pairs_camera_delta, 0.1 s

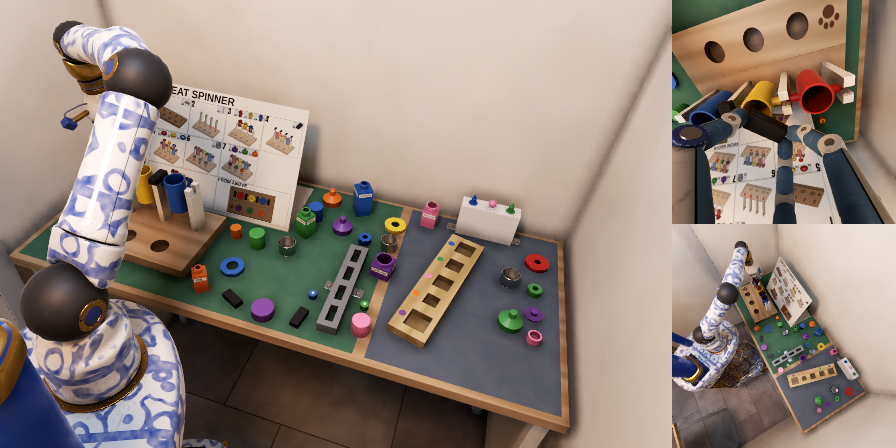R -486 -184 1137, 6 67 74, -44 -65 62, 32, tips 0 -52 147, 8 6 147, -8 6 147. Base. Camera 838, 5 -75 -66

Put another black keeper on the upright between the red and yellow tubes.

position x=+1 y=+0 z=+0 rotation rx=+0.0 ry=-0.1 rz=+0.1 grip=-15 thumb thumb_x=+0 thumb_y=+10 thumb_z=-1 index index_x=-3 index_y=-6 index_z=-2 middle middle_x=+3 middle_y=-6 middle_z=-3 | base forward=+1 left=+8 turn_left=+0.4
